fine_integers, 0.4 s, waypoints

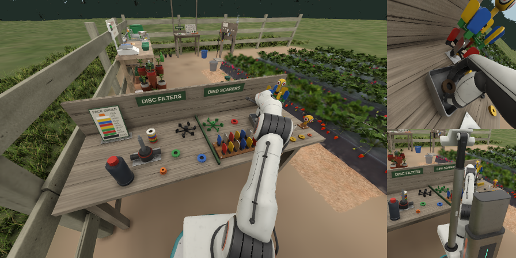R 793 -419 26, 2 -3 -100, 57 -82 3, 49, tips 21 32 176, 34 102 178, 9 103 178, -14 61 79, -31 59 72. Base. Camera 25 150 671, 73 -4 -68, -6 -100 0
79286,-41908,2629,29673,9324,225,4879,2128,3240,17646,3426,10176,17848,872,10324,17802,-1413,6100,7948,-3090,5922,7238,0,0,0

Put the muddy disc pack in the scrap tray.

79286,-41908,4629,29669,9269,171,6706,2126,2208,17653,3330,10889,17851,873,11277,17806,-1413,5900,8448,-3090,5722,7638,20,-32,-1
